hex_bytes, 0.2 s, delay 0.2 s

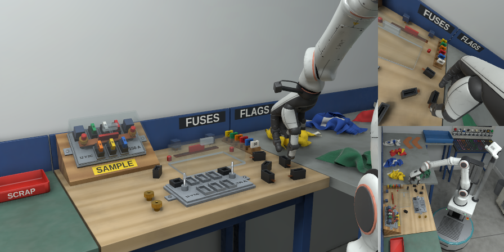R 281 362 1069, 1 100 -5, -25 5 97, 30, tips 21 30 177, 21 102 178, 9 62 105, -14 57 94, -31 56 85. Base. Camera 415, 0 26 97, 100 2 0

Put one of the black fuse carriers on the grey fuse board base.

8058007F8800800800C73800800800800800800800800800800800800800800800800800800
